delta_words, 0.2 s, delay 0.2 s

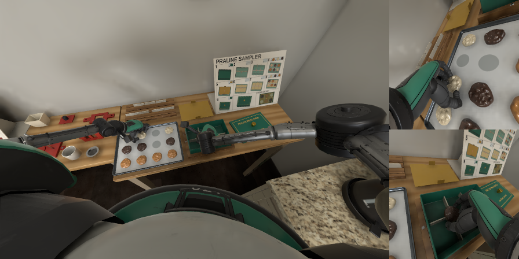R 33 570 339, -26 95 17, 53 0 85, 28, tips 15 17 125, 15 76 126, 6 43 74, -10 40 66, -21 39 59. L -287 609 369, -1 100 -1, -53 -1 -85, 26, tips 16 -18 106, 16 -75 108, 6 -43 74, -10 -40 66, -21 -39 59. Base. Head 8 56. Camera 610, 0 83 56, 100 0 0

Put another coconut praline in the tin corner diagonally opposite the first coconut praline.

R right 0 close 14t500502499i500496499m500500497r500500497l500500498 L down 2 close 4t500497499i500504499m500500498r500500498l501500498 B500500500
